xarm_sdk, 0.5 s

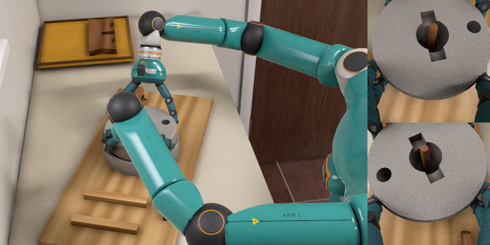R 616 -188 83, 2 55 -83, 100 -5 -1, 126, tips 0 -78 144, 12 79 144, -12 67 147. L 615 -70 84, 4 -54 -84, -100 -9 0, 126, tips 0 78 144, 12 -79 144, -12 -67 147. Base. Camera 394 862 878, 9 -79 -61, -99 -11 0
right.set_servo_cartesian([615.9, -188.2, 82.5, -179.3, -33.7, 86.6])
right.set_gripper_position(850)
right.move_thumb(0.0, -77.7, 144.3)
right.move_index(11.5, 79.5, 144.2)
right.move_middle(-11.5, 67.5, 147.2)
left.set_servo_cartesian([614.7, -70.2, 84.0, 179.7, -32.9, -84.8])
left.set_gripper_position(850)
left.move_thumb(0.0, 78.5, 143.9)
left.move_index(11.5, -79.0, 144.4)
left.move_middle(-11.5, -67.4, 147.3)
base.move(0.0, 0.0, 0.0)

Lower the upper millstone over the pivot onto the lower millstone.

right.set_servo_cartesian([612.8, -173.1, 83.1, -180.0, -35.3, 87.6])
right.set_gripper_position(803)
right.move_thumb(0.0, -44.6, 151.6)
right.move_index(11.5, 51.5, 152.2)
right.move_middle(-11.5, 45.1, 151.0)
left.set_servo_cartesian([611.6, -83.6, 84.6, 180.4, -34.4, -84.1])
left.set_gripper_position(805)
left.move_thumb(0.0, 45.1, 151.3)
left.move_index(11.5, -51.4, 151.6)
left.move_middle(-11.5, -44.5, 150.7)
base.move(0.1, 0.1, 0.0)
